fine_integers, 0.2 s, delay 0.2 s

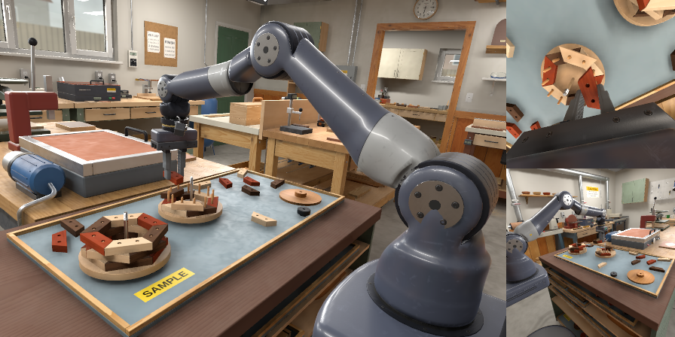R 700 -20 1012, 1 -1 -100, 22 98 -1, 27. Base. Camera -10 536 1286, 60 -75 -27, -77 -64 7
70027,-1983,101153,3483,31125,-130,2687,0,0,0

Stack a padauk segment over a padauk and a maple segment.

70108,-804,98354,4948,30951,-5,0,2,4,1
